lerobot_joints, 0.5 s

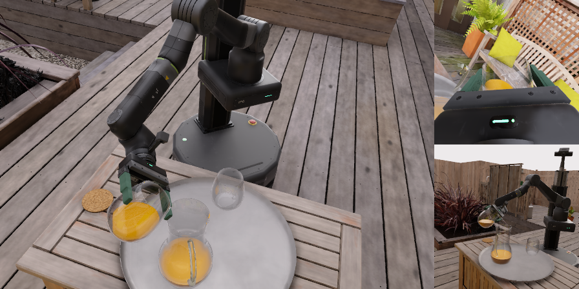R joints 58 71 44 112 51 15, 652 -606 767, 98 -21 0, -15 -72 67, 100. Torso joints 257. Camera 1120 -732 1362, -65 39 -65, 45 89 8
{"j1.pos": 58.3, "j2.pos": 71.3, "j3.pos": 43.8, "j4.pos": 112.0, "j5.pos": 51.3, "j6.pos": 14.7, "grip.pos": 91, "t1.pos": 256.5}

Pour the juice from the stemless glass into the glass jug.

{"j1.pos": 57.8, "j2.pos": 70.1, "j3.pos": 45.5, "j4.pos": 112.8, "j5.pos": 51.1, "j6.pos": 7.3, "grip.pos": 82, "t1.pos": 256.7}
